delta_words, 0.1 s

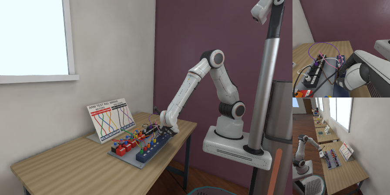R 121 445 954, -39 79 47, 77 -1 64, 0, tips 19 51 177, 23 80 178, 9 64 89, -15 61 79, -31 60 72. Base. Camera 533, 0 19 98, 100 -2 0

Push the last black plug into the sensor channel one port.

R right 2 down 3t503512497i501489497m500500500r500500499l501500500 B500500500
